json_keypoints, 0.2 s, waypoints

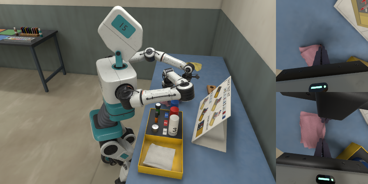R 408 -83 29, 12 0 -99, 4 -100 0, 3. L 500 -78 28, -15 -1 -99, 5 -100 0, 3. Base. Camera -168 -1048 888, 27 78 -57, 94 -33 -1
{"right": {"points": [393.6, -83.7, 147.7, 407.7, -71.7, 28.6, 408.7, -94.6, 28.6]}, "left": {"points": [518.5, -76.4, 146.9, 500.4, -89.2, 28.4, 499.4, -66.3, 28.3]}, "base": [0.0, 0.0, 0.000]}

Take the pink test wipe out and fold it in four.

{"right": {"points": [394.8, -86.3, 145.7, 408.5, -64.4, 26.6, 410.4, -107.0, 26.6]}, "left": {"points": [519.0, -80.8, 146.9, 501.4, -103.1, 28.5, 499.5, -61.2, 28.3]}, "base": [0.0, 0.0, 0.001]}
